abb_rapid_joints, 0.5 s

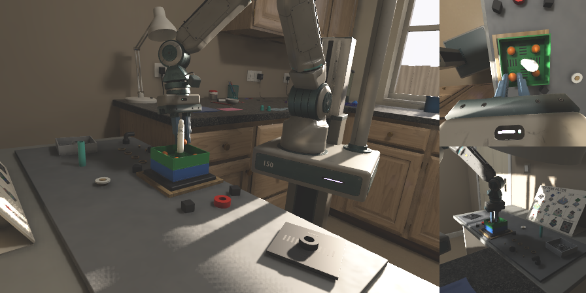R joints 7 26 -39 118 34 54 37, 406 -226 110, 5 21 -98, 97 -25 0, 18. Torso joints 476. Camera 965 258 295, -81 -53 -26, -56 83 7
MoveAbsJ [7.3,26.0,-38.7,117.6,34.1,53.8,36.8], vmax, fine, tool0;
g_MoveTo 17.6;
Set_torso [476.1];

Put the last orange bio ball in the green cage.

MoveAbsJ [8.2,27.5,-37.8,117.8,35.5,52.5,35.4], vmax, fine, tool0;
g_MoveTo 13.8;
